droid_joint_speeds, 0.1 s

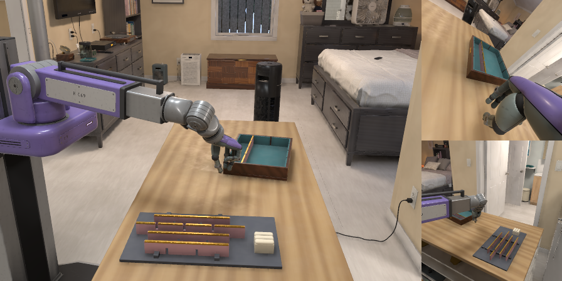R joints 9 85 96 36 -72 -73, 666 17 92, 0 2 -100, 54 84 1, 16, tips 14 32 122, 24 64 123, 6 63 123, -9 32 78, -18 33 70. Torso joints 661. Base. Camera 894 -1112 618, -22 91 -35, 97 24 0

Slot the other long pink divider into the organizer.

[0.40, 0.01, 0.102, 0.07, -0.64, -0.88, 0.82, 0.000, 0.000, 0.000, 0.000, 0.000, 0.000, 0.000, 0.000, 0.000, 0.000, 0.000, 0.000, 0.000, 0.000, 0.000, 0.000, 0.000, 0.000, 0.00]
